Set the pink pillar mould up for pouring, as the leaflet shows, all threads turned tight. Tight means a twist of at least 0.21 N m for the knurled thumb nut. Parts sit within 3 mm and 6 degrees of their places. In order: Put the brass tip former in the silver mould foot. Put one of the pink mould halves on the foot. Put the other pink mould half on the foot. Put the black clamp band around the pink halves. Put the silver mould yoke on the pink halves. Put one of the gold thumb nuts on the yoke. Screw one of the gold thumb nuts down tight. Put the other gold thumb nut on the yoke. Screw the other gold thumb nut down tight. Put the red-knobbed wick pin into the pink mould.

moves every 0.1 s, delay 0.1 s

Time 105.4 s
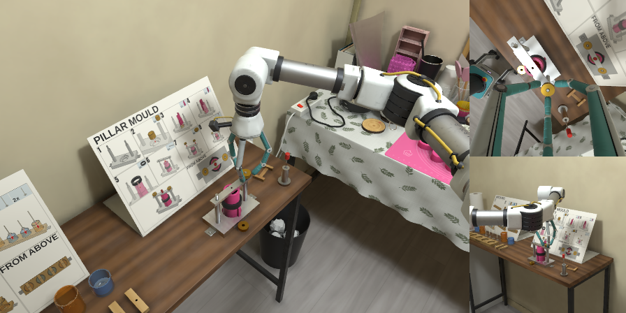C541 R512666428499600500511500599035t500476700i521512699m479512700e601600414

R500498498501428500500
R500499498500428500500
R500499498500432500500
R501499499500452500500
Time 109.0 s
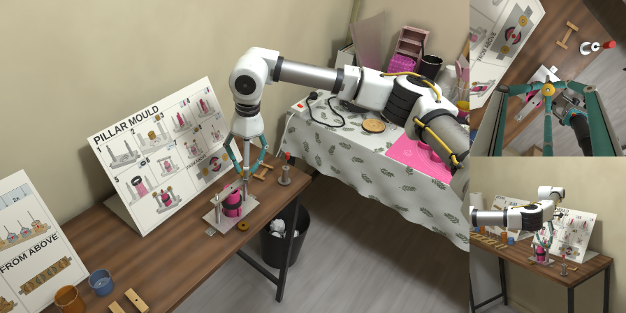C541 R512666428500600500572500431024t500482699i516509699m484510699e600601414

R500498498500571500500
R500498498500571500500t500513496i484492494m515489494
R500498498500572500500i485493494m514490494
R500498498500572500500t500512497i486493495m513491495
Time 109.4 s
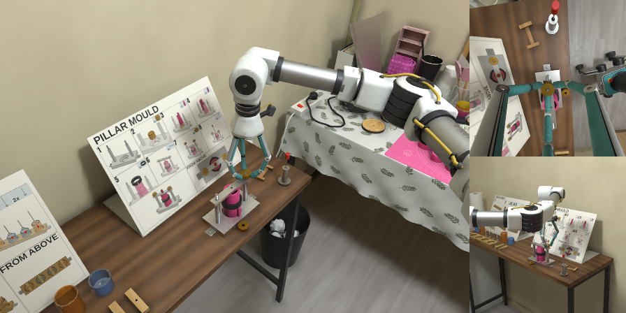C541 R512666428500600500496500400024t500482699i516509699m484509699e600602414

R500498498500572500500
R500498498500571501500t500514496i484492494m515489494e502500500
R500498498500571501500t500516495i482492493m517488493
R501498498499571500500t500514495i484493494m515490494
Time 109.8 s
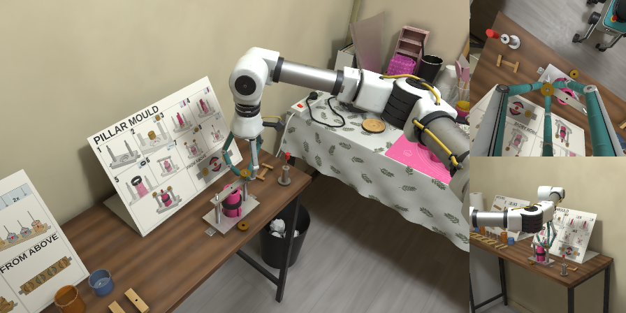C541 R512666428499600501422500437024t500481700i516509699m484509699e600602414

R500498498499568500500t500512496i486494495m513491495
R500498498499548500500t500513496i485492495m516490494
R500498498500525500500i486493495m515490494
Rt500514495i484491494m517489493
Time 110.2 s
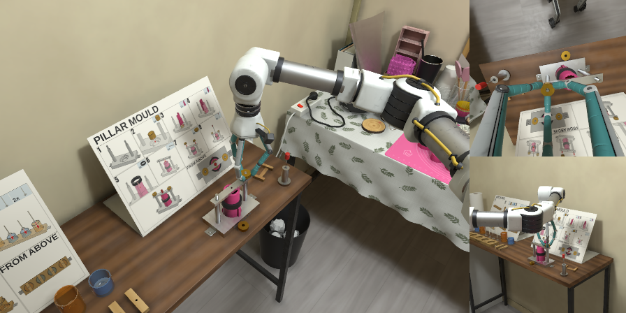C541 R512667428500600500400500494024t500481699i516509699m484509699e600603414

Rt500516495i482490493m519488492
Rt500517495i481490493m520488492
Rt500513496i486492495m515491494
Rt500504499i495497499m505497499
Rt500499500i501500500m499500500
Rt500499500i501501500m499501500
Rt500498500i502501500m499501500
Rt500498500i502501500m499501500
Rt500498500i502501500m498501500
hold
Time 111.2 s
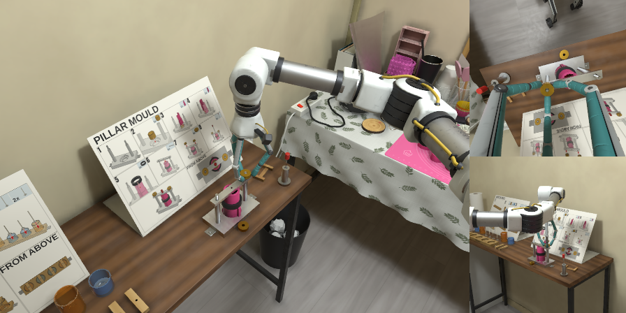C541 R512666428500600500400500495032t500477699i519511699m480511700e600603414

Rt500499500i502501500m498501500
hold
R501498499500499500500t500499500
R501498499500489500500
R501498499500475500500
R500498499501457500500
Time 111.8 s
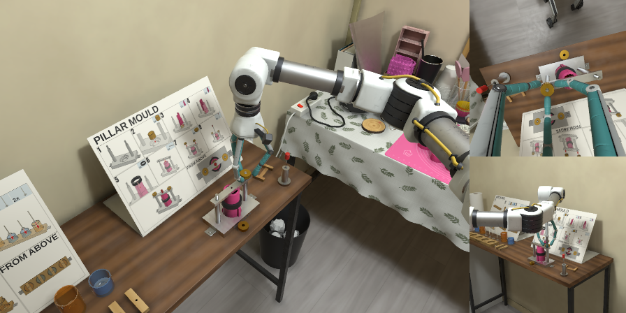C541 R512666428500600500401500489035t500476699i520512699m479512700e600603414

R500499499501442500500
R500499498501433500500e502498500
R501499498500430500500
R501498498500429500500
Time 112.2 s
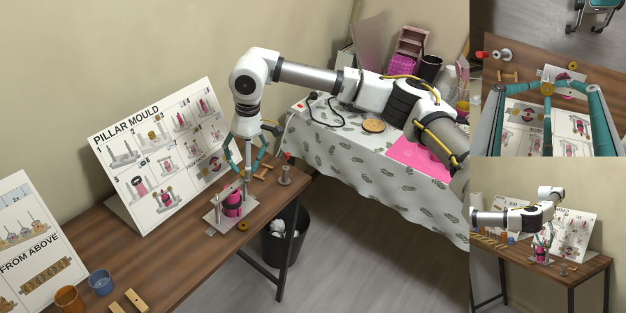C541 R512666428500600500429500429035t500476699i520512699m479512700e600602414

R500498499500429500500
R500498499501428500500
R500498498501428501500
R501498498501429501500
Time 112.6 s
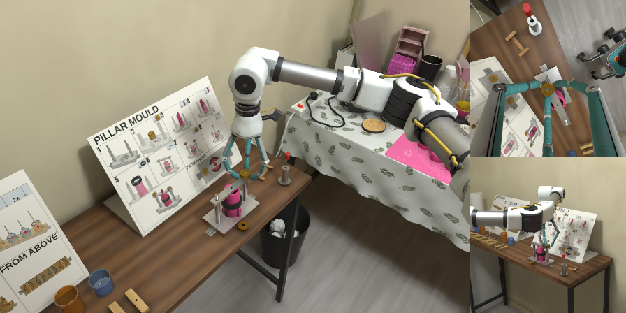C541 R512666428500600500506500400035t500476699i521512699m479512700e600602414

R501499498500429500500e501497500
R501499499501429500500
R500499499501428500500
R500498498501429500500
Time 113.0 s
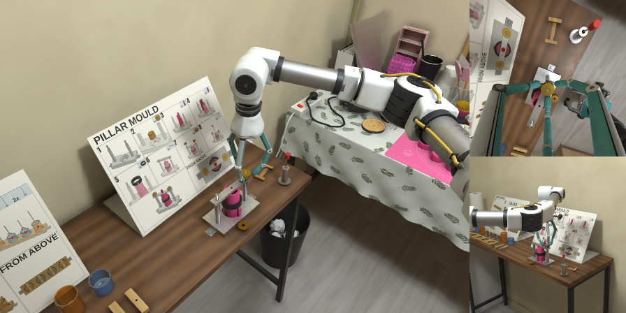C541 R512666428500600500579500439035t500476699i521512699m479512700e600601414

R500498498500429500500
R500498498500429500500
R501498499500428500500
R501498499501428500500
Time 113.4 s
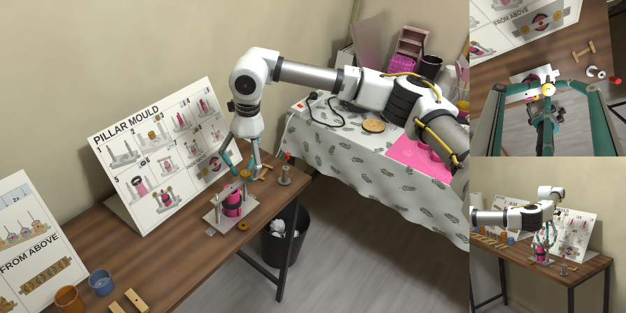C541 R512666428500600500598500518035t500476699i521512699m479512700e600601414

R501498499501429500500
R500499498500429500500
R500499498500429500500e501498500
R500499498500429500500
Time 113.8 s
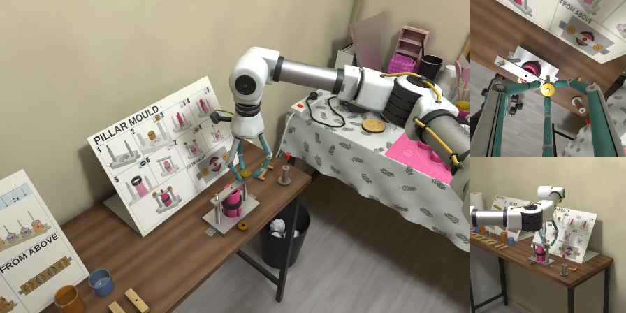C541 R512666428500600500551500586035t500476699i521512699m479512700e600601414

R501498499500429500500
R501498499500429500500
R501499499500428500500
R500499498501428500500
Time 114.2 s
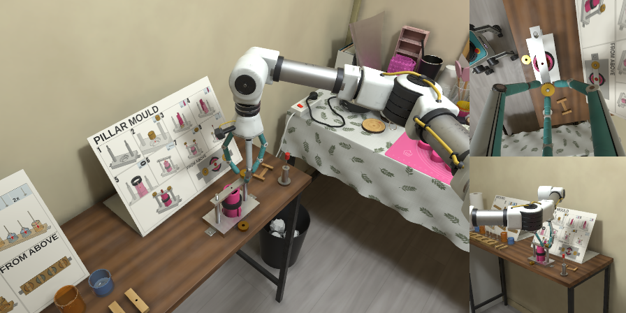C541 R512666428500600500470500595035t500476699i521512699m479512700e600601414

R501499498501432500500
R501498498500452500500
R501498499500475500500
hold
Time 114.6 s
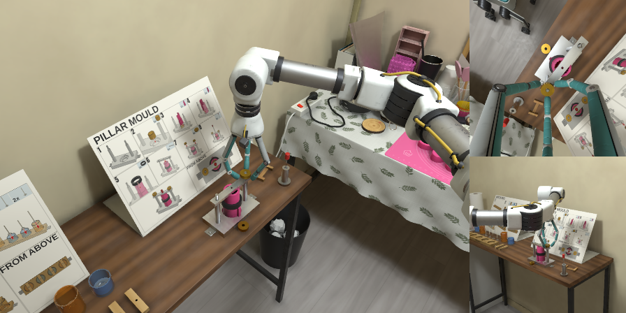C541 R512666428500600500415500552035t500476699i521512699m479512700e600601414

hold
hold
Rt500503500i498499500m503499500
Rt500505500i496498500m505497500
Rt500505500m505497500
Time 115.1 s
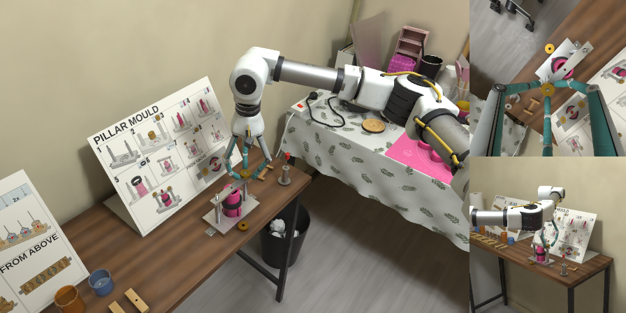C541 R512666428500600500413500549032t500478699i520511699m480511700e600601414

Rt500505500i496498500m505497500
Rt500500499i500501500m501500499
R500499498t500506498i493496498m509495497
Rt500512496i485491495m516491494
Rt500517495i480488492m522487491
R500498498500502500500
R500498498500511500500t500511497i487493496m514491495
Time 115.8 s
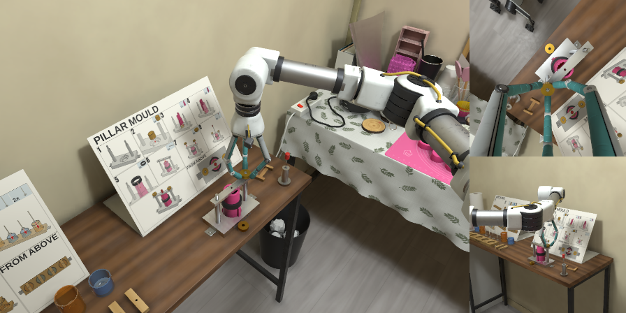C541 R512666428500600500413500549024t500482699i516509699m484509699e600601414

R500498498500524500500
R500498498500541500500e501498500
R500498498500554500500i487493495
R500498498500563500500
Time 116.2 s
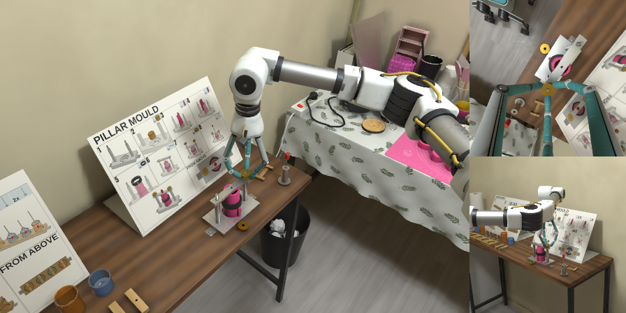C541 R512666428500600500433500574024t500481699i516509699m484509700e600600414

R500499498500566500500
R500498498500567501500
R500498498500567501500
R500498498500567500500t500512496i485492494m517489493
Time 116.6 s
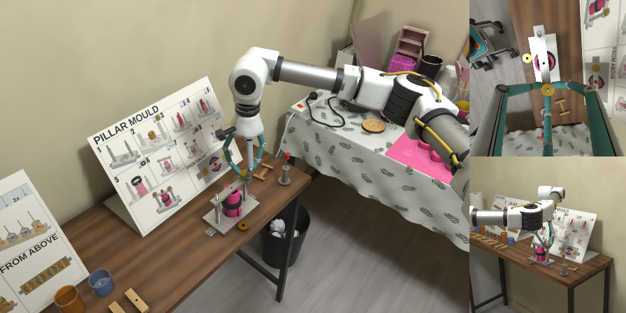C541 R512666428500600500504500600024t500482699i516509699m484510700e600601414

R500499498499567500500t500513495i483490493m519488492
R500498498500567500500t500512496i485491494m516489493
R501498499500568500500t500510497i485492495m515489494e502500500
R501498499500568500500t500512497i483491494m517488493
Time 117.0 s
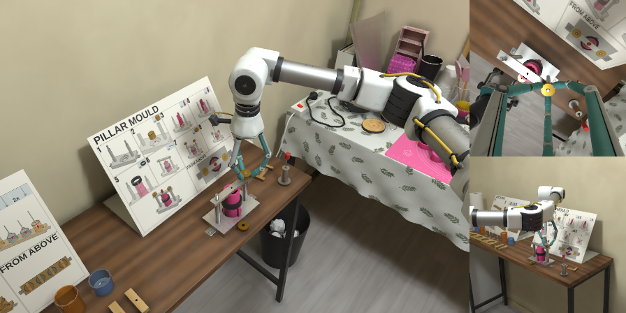C541 R512666428500600500574500567024t500482698i516509699m484510699e600601414

R500498499500568500500t500509498i486493495m514489495
R500498498500567500500m514490495
R500498498500567500500t500510497
R500498498500567500500
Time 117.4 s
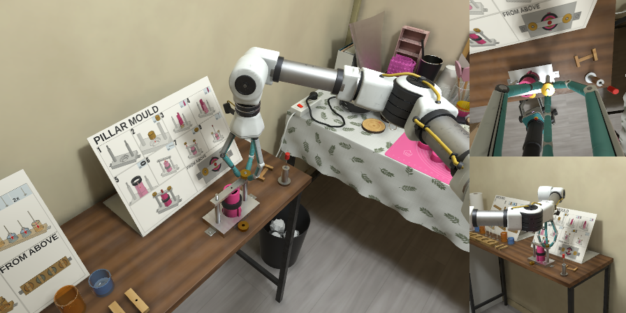C541 R512666428500600500600500493024t500482699i516509699m484509700e600602414

R500498498500567500500e501499500
R500498498500567500500
R500498498500565500500m513490495
R500498498500553500500
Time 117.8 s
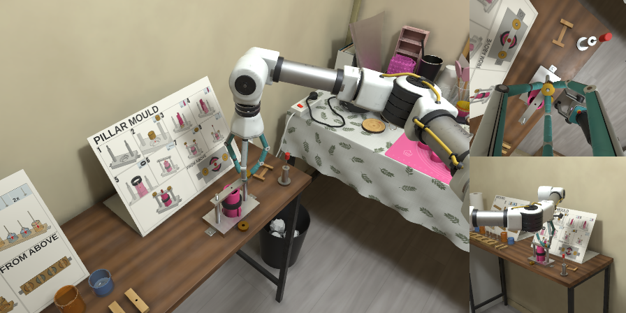C541 R512667428500600500565500424024t500481699i517509699m484509700e600601414

R500498498500539500500
R501498498500529500500
R501498498500525500500
R501498499500524500500t500512496i482493494m514488494
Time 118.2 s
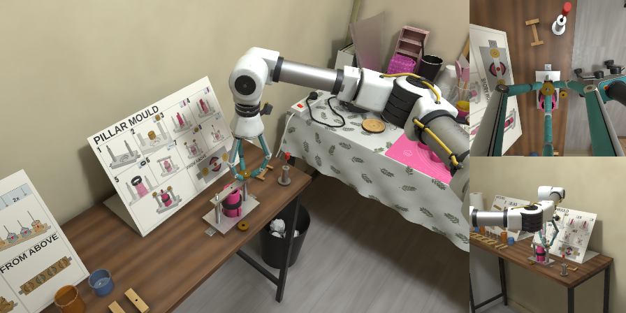C541 R512667428500600500522500403024t500481699i517508699m485510699e600602414

R501498499500524500500t500514496i480493493m516487493
R501498498500524500500t500516495i478492492m518485492
R501498498500524500500t500515495
R501498498500524500500m517484492
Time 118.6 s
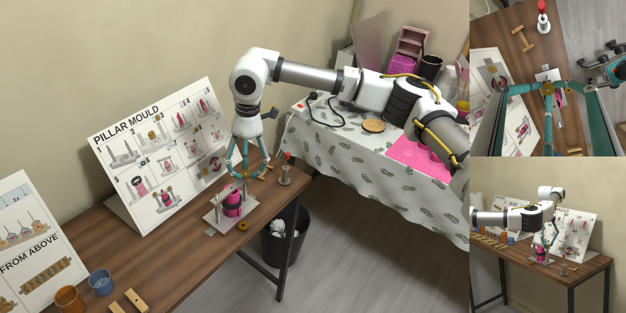C541 R512667428500600500494500400024t500481699i517508699m485510699e600602414

R500498498500524500500i478494492
R500498498500525500500i477496493m516481492
R500498498500525500500
R500498498500524500500i476497492m515480492
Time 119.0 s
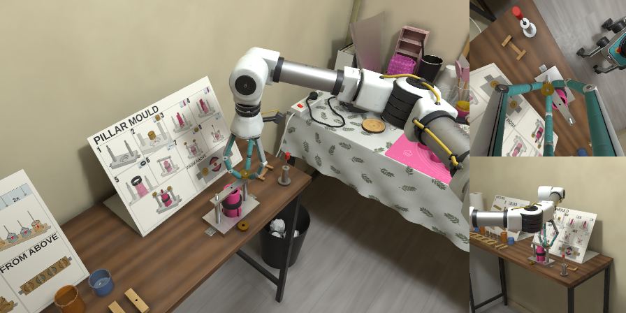C541 R512667428500600500466500406024t500481699i517506699m486511699e600602414

R500498498500524500500
R500498498500524500500i476498492m514479492
R501498498500525500500
R501498498500524500500i475500492m513479492
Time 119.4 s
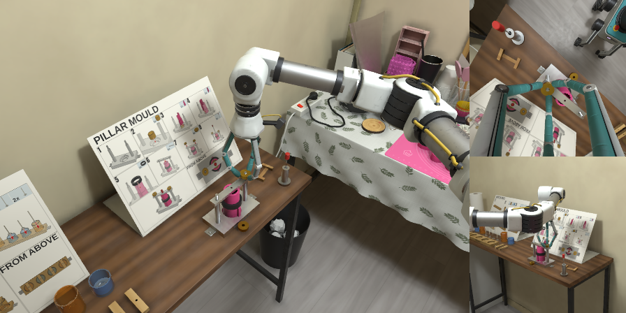C541 R512667428500600500441500419023t500481699i517506699m486510699e600603414

R501498498500524500500e501498500
R501498498500525500500m513478492
R501498498500524500500
R500498499500517500500i476502493m513476491
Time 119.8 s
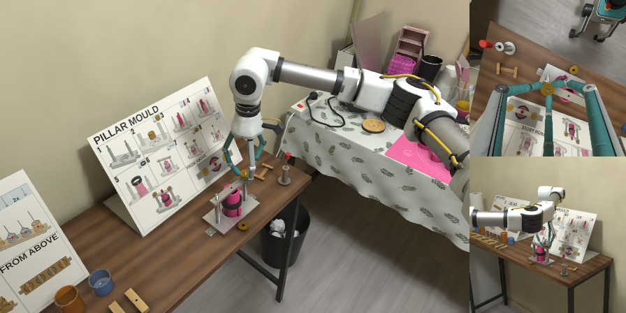C541 R512667428500600500421500439023t500481699i516505698m485512700e600602414

hold
Ri477504493
hold
hold
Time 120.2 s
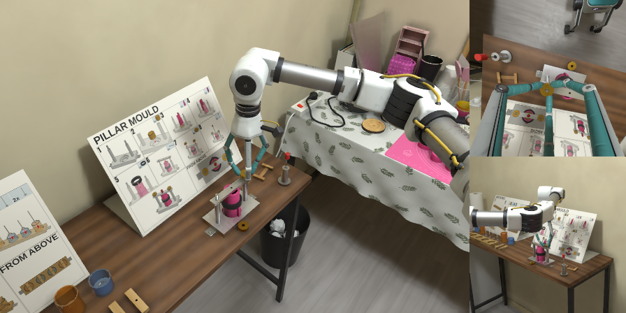C541 R512667428500600500415500448023t500481699i516505698m486512700e600602414

Rt500508498i490500497m508489496
Rt500501500i500499500m500500501
Rt500499500i503496500m499501500
Ri503497500m497500500
